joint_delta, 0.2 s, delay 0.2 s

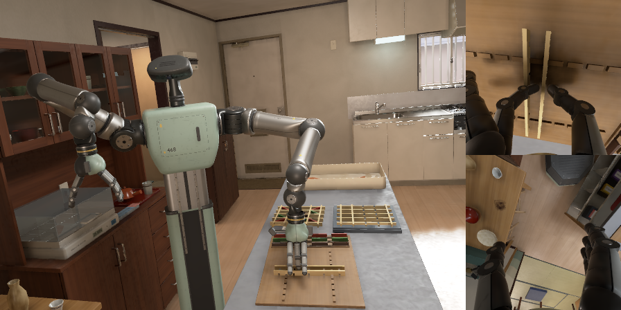R joints -22 134 30 120 -68 34 57, 445 -327 356, 0 0 -100, 0 100 0, 126, tips 0 -75 145, 23 74 147, 0 74 147, -23 74 147. L joints 79 51 -103 93 -62 -10 105, 540 301 36, 10 -5 -99, -90 42 -12, 12, tips 0 16 145, 23 -102 129, 0 -14 147, -23 -102 130. Torso joints 828. Base. Camera 1659 -128 687, -96 20 -20, 23 97 -11

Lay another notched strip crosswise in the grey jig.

L494498499495507497496489t500495500i500500500m500507500r500500500 B500500500
